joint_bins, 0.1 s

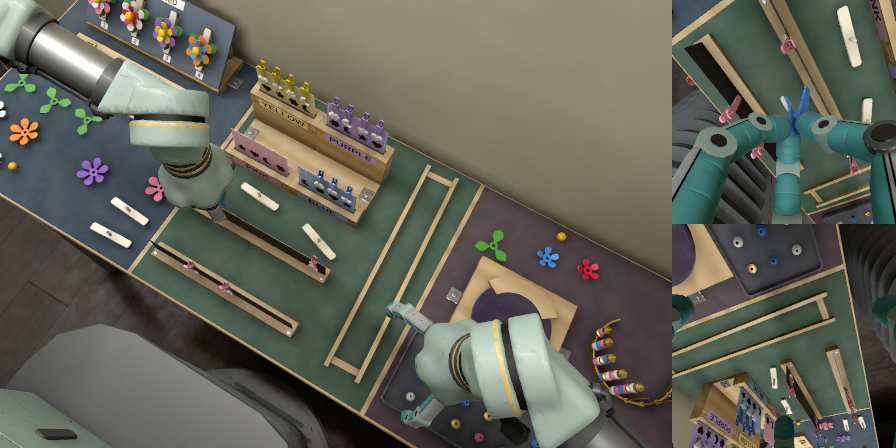R joints 78 59 -75 136 -126 105 94, 366 -218 199, 6 17 -98, -62 78 9, 135, tips 0 -76 146, 65 37 147, -65 38 146. L joints 104 36 -116 123 -113 82 61, 405 155 164, -1 0 -100, 100 1 -1, 3, tips 0 19 144, 6 1 144, -4 2 145. Torso joints 413. Base. Camera 224 -139 897, 32 16 -93, 51 -86 3

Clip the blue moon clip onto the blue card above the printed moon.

128 128 128 128 128 128 128 243 128 128 128 128 128 128 128 128 128 126 119 131 112 133 129 121 44 128 128 128 128 128 128 128 128 128 128 128 128 128
